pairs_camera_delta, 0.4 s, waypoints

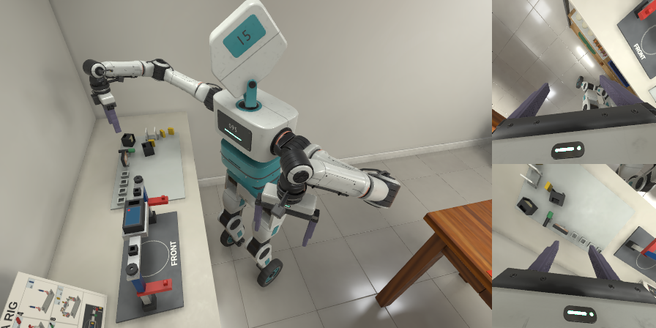R -593 -174 1176, -4 74 67, 62 55 -56, 76. L 100 198 745, -4 74 67, -94 -25 22, 128. Base. Camera 989, 4 -74 -67

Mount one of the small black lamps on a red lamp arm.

R: position x=-43 y=-11 z=+134 rotation rx=-1.0 ry=+12.6 rz=+11.8 | L: position x=+1 y=+0 z=+0 rotation rx=+0.0 ry=-0.1 rz=+0.1 | base forward=+0 left=+0 turn_left=+0.1
